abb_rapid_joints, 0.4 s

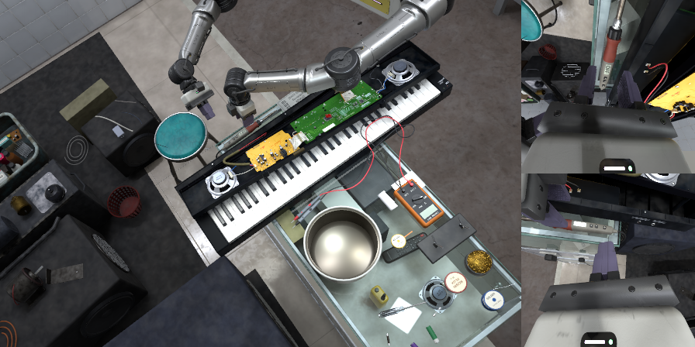R joints 77 32 -80 56 -51 57 -90, 713 -173 100, 21 80 -57, 96 -5 29, 0. L joints 88 -7 -95 48 83 -84 42, 643 -76 82, 13 6 -99, 23 97 9, 36. Torso joints 370. Base. Camera 1081 688 1476, -20 -38 -90, -65 74 -16
T_ROB_R: MoveAbsJ [76.5,32.3,-79.5,55.9,-50.6,57.1,-89.9], vmax, fine, tool0;
T_ROB_R: g_MoveTo 0.0;
T_ROB_L: MoveAbsJ [87.6,-6.5,-94.6,48.3,82.8,-83.8,42.3], vmax, fine, tool0;
T_ROB_L: g_MoveTo 36.3;
Set_torso [370.1];
Set_base [0.0,0.0,0.0];

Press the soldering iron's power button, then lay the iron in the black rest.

T_ROB_R: MoveAbsJ [76.4,31.6,-79.7,56.0,-51.0,56.2,-89.3], vmax, fine, tool0;
T_ROB_L: MoveAbsJ [85.9,-5.7,-95.0,49.2,81.2,-81.8,42.9], vmax, fine, tool0;
